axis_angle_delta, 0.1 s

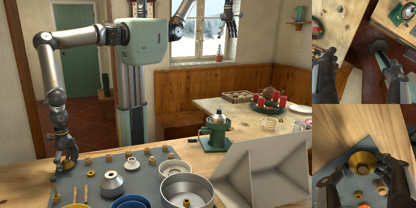R 272 -619 32, -1 1 -100, -61 79 1, 69, tips 0 -46 145, 23 33 147, 0 40 147, -23 33 146. L 364 427 567, 0 0 -100, 0 -100 0, 126, tips 0 76 145, 23 -74 147, 0 -74 147, -23 -74 147. Base. Camera 1230 -857 607, -74 60 -31, 63 77 -2

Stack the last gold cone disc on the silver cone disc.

right position: 0.2 0.4 2.5; rotation: -0.02 -0.95 -0.31 0.1; gripper: 5.4; thumb: 0.0 0.4 0.0; index: 0.0 -0.3 0.0; middle: 0.0 -0.2 0.0; ring: 0.0 -0.2 0.0
left position: 0.0 0.0 0.0
base: 0.0 0.0 0.0
